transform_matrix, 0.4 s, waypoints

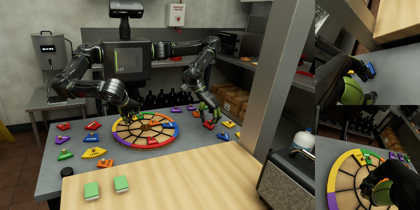R 465 -96 77, -5 3 -100, -77 63 6, 0, tips 15 42 124, 23 52 125, 6 51 125, -10 41 61, -21 40 55. L 563 259 68, 3 3 -100, -85 -53 -5, 28, tips 15 -25 124, 24 -68 125, 6 -69 125, -10 -40 66, -21 -39 60. Base. Camera 1225 -246 522, -84 32 -43, 34 94 3
right matrix: -0.635 -0.771 -0.046 0.465 -0.773 0.634 0.034 -0.096 0.003 0.057 -0.998 0.077; gripper: 0.000; thumb: 0.015 0.042 0.124; index: 0.023 0.052 0.125; middle: 0.006 0.051 0.125; ring: -0.010 0.041 0.061; little: -0.021 0.040 0.055
left matrix: 0.532 -0.846 0.035 0.563 -0.847 -0.531 0.034 0.259 -0.010 -0.047 -0.999 0.068; gripper: 0.028; thumb: 0.015 -0.025 0.124; index: 0.024 -0.068 0.125; middle: 0.006 -0.069 0.125; ring: -0.010 -0.040 0.066; little: -0.021 -0.039 0.060
base: 0.000 0.000 0.000

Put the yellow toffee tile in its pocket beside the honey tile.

right matrix: -0.364 -0.931 -0.010 0.471 -0.928 0.363 -0.079 -0.053 0.077 -0.020 -0.997 0.067; thumb: 0.015 0.046 0.123; index: 0.024 0.050 0.125; middle: 0.006 0.049 0.125
left matrix: 0.504 -0.863 0.036 0.609 -0.864 -0.503 0.030 0.316 -0.007 -0.046 -0.999 0.067; index: 0.023 -0.069 0.125; little: -0.022 -0.040 0.059
